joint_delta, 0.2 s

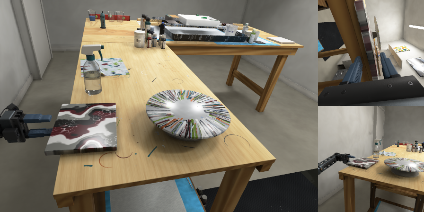R joints -87 18 82 103 -109 -94 166, 692 -79 870, -7 -100 0, 0 0 100, 46. Torso joints 320. Camera 96 -259 1315, 80 -26 -53, -25 -96 9

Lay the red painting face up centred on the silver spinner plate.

R495487517504507511498500
